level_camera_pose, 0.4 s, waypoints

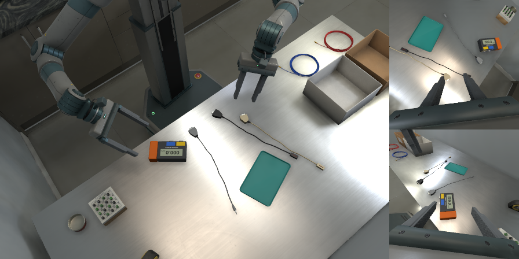R -263 1032 529, 71 69 -17, -24 0 -97, 110. L 121 1031 692, -26 92 -30, -97 -25 7, 59. Camera 1186, -6 88 48, 100 6 0
R434758382571569483476500403110 L530758423474592470403475507059

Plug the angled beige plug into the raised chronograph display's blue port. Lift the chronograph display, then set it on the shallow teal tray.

R438784385558582498497500400110 L532785421506597475402500479059
